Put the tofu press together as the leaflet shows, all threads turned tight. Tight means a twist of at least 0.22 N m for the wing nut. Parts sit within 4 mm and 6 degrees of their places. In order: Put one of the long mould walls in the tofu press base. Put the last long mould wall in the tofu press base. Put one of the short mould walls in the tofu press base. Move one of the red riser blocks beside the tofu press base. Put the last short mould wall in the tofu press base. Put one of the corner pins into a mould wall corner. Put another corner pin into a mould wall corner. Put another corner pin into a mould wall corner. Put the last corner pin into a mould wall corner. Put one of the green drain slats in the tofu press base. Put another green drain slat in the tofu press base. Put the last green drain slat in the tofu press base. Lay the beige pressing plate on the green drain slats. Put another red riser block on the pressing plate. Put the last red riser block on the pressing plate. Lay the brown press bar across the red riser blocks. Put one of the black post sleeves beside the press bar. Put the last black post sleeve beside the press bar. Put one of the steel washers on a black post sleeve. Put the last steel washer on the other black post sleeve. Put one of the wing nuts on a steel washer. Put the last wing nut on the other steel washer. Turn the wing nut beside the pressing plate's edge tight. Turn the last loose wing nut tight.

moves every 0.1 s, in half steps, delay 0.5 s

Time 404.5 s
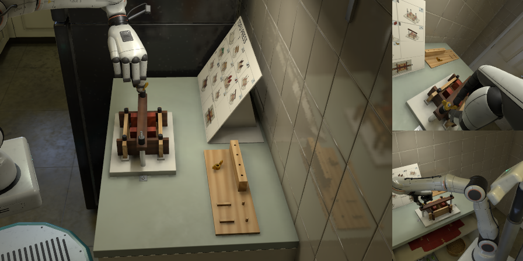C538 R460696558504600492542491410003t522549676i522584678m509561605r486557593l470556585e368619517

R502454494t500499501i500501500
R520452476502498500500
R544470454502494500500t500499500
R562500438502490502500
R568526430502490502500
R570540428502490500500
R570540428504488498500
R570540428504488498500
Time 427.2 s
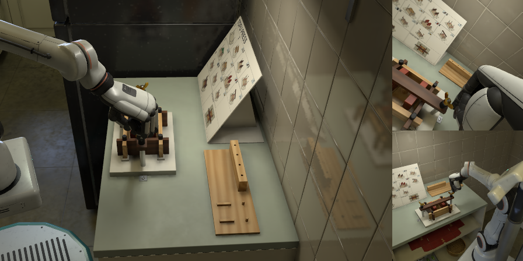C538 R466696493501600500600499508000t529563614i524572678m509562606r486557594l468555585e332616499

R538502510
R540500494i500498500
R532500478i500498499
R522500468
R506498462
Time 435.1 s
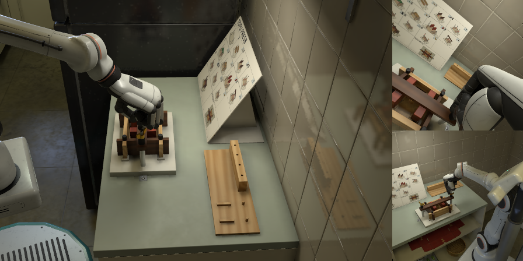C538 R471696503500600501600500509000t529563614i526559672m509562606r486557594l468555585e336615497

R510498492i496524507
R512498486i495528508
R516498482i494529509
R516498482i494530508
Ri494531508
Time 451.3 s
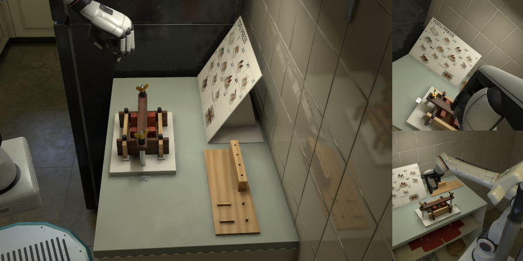C538 R446665546501600500600499508000t529563614i525567677m509562606r486557594l468555585e327618483

Rt499487497m500520500r500526500l498549495
Rt500494498m500512499r500510498l500520492
Rr500505499l500508496
Rm500503500
hold
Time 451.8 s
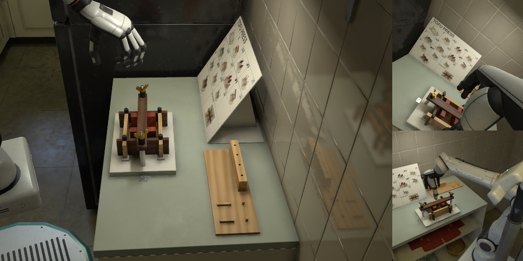C538 R446665546501600500600499508115t522498678i527641679m506627678r482615673l463591654e327618483

hold
hold
hold
hold
hold
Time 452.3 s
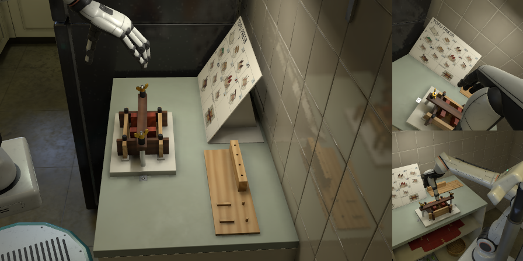C538 R446665546501600500600499508136t522484675i530646678m506649678r482649673l460645647e327618483

hold
hold
hold
hold
hold
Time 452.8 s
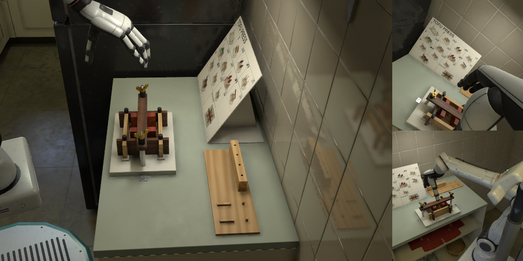C538 R446665546501600500600499508136t522484675i530646678m506649678r482649672l461645647e327618483

hold
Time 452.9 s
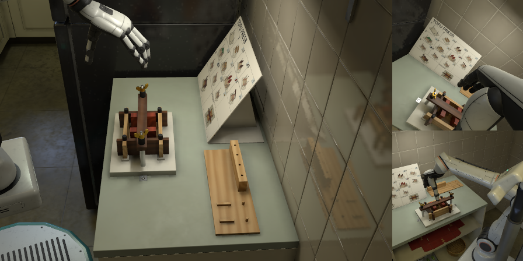C538 R446665546501600500600499508136t522484675i530646678m506649678r482649672l461645647e327618483

hold
hold
hold
hold
hold
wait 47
done
